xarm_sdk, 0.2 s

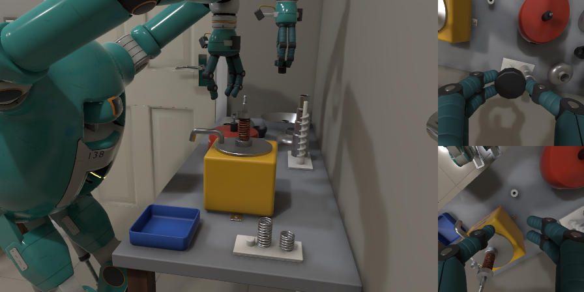R 434 87 233, 0 -1 -100, 42 91 -1, 43, tips 0 -31 146, 12 30 146, -12 30 146. L 555 239 303, 0 0 -100, -32 95 0, 34, tips 0 26 145, 12 -25 146, -12 -25 146. Camera 690 -731 368, -29 91 -31, 95 31 1
right.set_servo_cartesian([434.2, 87.3, 233.3, -179.6, 0.3, 154.9])
right.set_gripper_position(293)
right.move_thumb(0.0, -31.0, 145.6)
right.move_index(11.5, 29.6, 146.1)
right.move_middle(-11.5, 29.5, 146.3)
left.set_servo_cartesian([555.1, 238.8, 303.2, -179.9, 0.2, -161.5])
left.set_gripper_position(228)
left.move_thumb(0.0, 26.3, 144.7)
left.move_index(11.5, -24.6, 146.0)
left.move_middle(-11.5, -24.7, 146.1)

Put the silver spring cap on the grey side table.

right.set_servo_cartesian([461.8, 51.6, 258.4, -179.7, 0.3, 155.8])
right.set_gripper_position(292)
right.move_thumb(0.0, -30.9, 145.7)
right.move_index(11.5, 29.3, 146.0)
right.move_middle(-11.5, 29.9, 146.2)
left.set_servo_cartesian([555.5, 238.6, 303.1, -179.9, 0.2, -161.4])
left.set_gripper_position(128)
left.move_thumb(0.0, 2.8, 135.7)
left.move_index(11.5, -6.9, 140.7)
left.move_middle(-11.5, -7.1, 140.8)
